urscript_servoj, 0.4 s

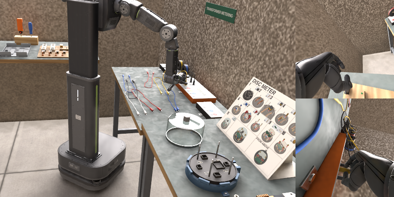R joints 14 72 -104 69 104 75 -59, 276 -596 49, 60 -66 -46, 79 58 21, 0, tips 9 31 89, 15 48 91, 5 38 52, -9 36 47, -19 35 43. L joints 18 115 -31 135 74 -33 40, 393 348 349, 0 0 -100, -99 17 0, 11, tips 15 -23 91, 14 -56 92, 5 -37 63, -9 -34 55, -18 -33 50. Torso joints 866. Base. Camera -1531 -1152 731, 83 39 -40, 46 -89 8
servoj([0.2373, 1.2638, -1.8182, 1.1988, 1.8102, 1.3111, -1.0217]) # right
rq_move(255) # right
set_thumb([0.009, 0.031, 0.089]) # right
set_index([0.015, 0.048, 0.091]) # right
set_middle([0.005, 0.038, 0.052]) # right
set_ring([-0.009, 0.036, 0.047]) # right
set_little([-0.019, 0.035, 0.043]) # right
servoj([0.3147, 2.0004, -0.5476, 2.3598, 1.2928, -0.5815, 0.6991]) # left
rq_move(220) # left
set_thumb([0.015, -0.023, 0.091]) # left
set_index([0.014, -0.056, 0.092]) # left
set_middle([0.005, -0.037, 0.063]) # left
set_ring([-0.009, -0.034, 0.055]) # left
set_little([-0.018, -0.033, 0.050]) # left
set_torso([0.866])
set_base([0.000, 0.000, 0.0000])

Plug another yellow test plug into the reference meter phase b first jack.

servoj([0.2481, 1.2936, -1.8100, 1.2686, 1.8366, 1.2838, -1.1690]) # right
set_thumb([0.019, 0.057, 0.069]) # right
set_index([0.023, 0.022, 0.068]) # right
set_little([-0.018, 0.035, 0.043]) # right
servoj([0.3151, 2.0017, -0.5457, 2.3597, 1.2965, -0.5821, 0.6973]) # left
set_index([0.014, -0.056, 0.091]) # left
set_middle([0.005, -0.036, 0.062]) # left
set_base([0.000, 0.000, 0.0005])
